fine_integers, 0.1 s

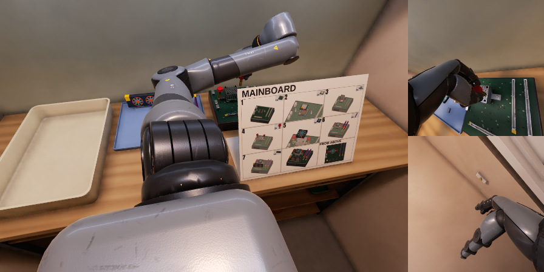R 513 -296 405, 79 61 -4, 61 -79 8, 96, tips 17 -13 122, 29 106 123, 6 107 125, -18 107 121. L 343 706 175, -1 0 -100, 58 -81 -1, 16, tips 17 -30 123, 25 -63 124, 6 -63 124, -14 -43 56. Head 79 49. Camera 65 77 579, 13 64 -76, 98 -19 0
51297,-29598,40541,-18867,-7256,-18537,9600,1684,-1268,12194,2906,10595,12350,560,10699,12462,-1797,10678,12109,34288,70571,17507,-29863,-9612,151,1647,1725,-2994,12333,2498,-6310,12433,560,-6274,12448,-1356,-4280,5617,13768,8555

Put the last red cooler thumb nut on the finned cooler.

51315,-29579,40509,-18859,-7256,-18536,9600,1682,-1266,12195,2905,10594,12351,560,10697,12462,-1797,10676,12109,35936,71117,15128,-29471,-10790,-8,172,1828,-4301,11982,2399,-5586,12234,560,-5674,12215,-1340,-4240,5673,13738,8556
